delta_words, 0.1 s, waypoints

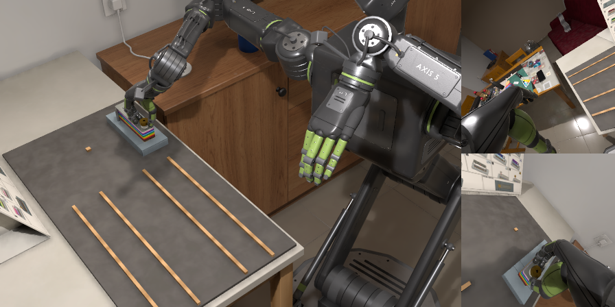R -288 1017 1325, 0 100 1, -85 0 53, 27, tips 14 27 124, 24 68 125, 5 68 125, -10 42 56, -22 41 51. L 126 755 857, 0 100 0, 67 0 74, 96, tips 15 12 123, 21 -106 124, 4 -106 125, -13 -107 122, -28 -104 102. Base. Camera 1945, -4 65 76, 100 6 0

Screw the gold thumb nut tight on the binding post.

R right 0 ccw 1 open 9t501495500i500504500m501504500r500498507l500498505 L right 0 tipaway 0 B500500500
